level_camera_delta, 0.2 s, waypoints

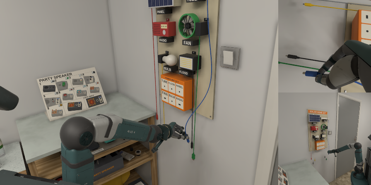R 184 590 909, 82 57 10, 2 -20 98, 0, tips 15 38 124, 16 55 126, 6 45 63. Base. Camera 1454, -3 36 93, 100 7 0

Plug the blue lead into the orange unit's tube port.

R445458530525485460501t501510497i502490496m500500500 B500500500
